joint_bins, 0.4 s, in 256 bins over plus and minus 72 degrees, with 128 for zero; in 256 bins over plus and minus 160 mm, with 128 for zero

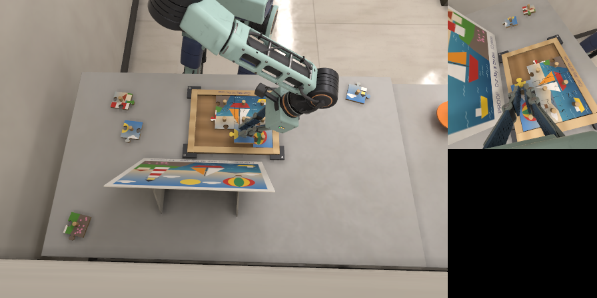R joints -5 74 67 99 -83 98 -10, 417 239 77, 19 -52 -83, -94 -33 0, 10. Torso joints 390. Base. Camera 775 331 895, -32 -15 -94, -39 92 -1

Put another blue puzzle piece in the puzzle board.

127 130 125 127 127 126 130 0 128 128 128 128
